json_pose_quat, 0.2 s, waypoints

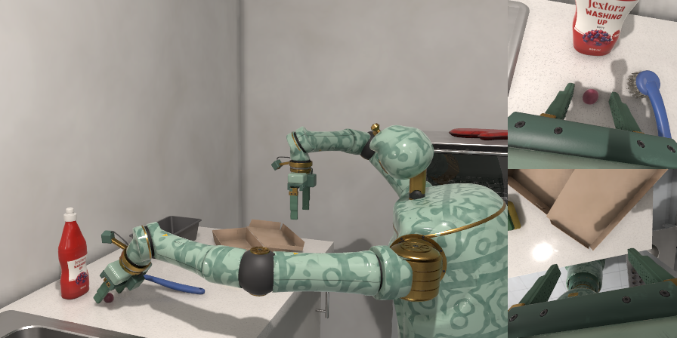R 487 -186 141, 0 0 -100, 0 -100 0, 110. L 821 305 24, 66 -13 -74, -18 -98 1, 57. Camera 34 1313 552, 37 -91 -18, -93 -37 -1
{"right": {"position": [0.487, -0.186, 0.141], "rotation": [0.001, 1.000, 0.001, 0.001], "gripper": 0.110}, "left": {"position": [0.821, 0.305, 0.024], "rotation": [0.037, 0.929, -0.082, 0.358], "gripper": 0.057}}

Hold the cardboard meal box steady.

{"left": {"position": [0.823, 0.305, 0.018], "rotation": [0.037, 0.929, -0.082, 0.359]}}
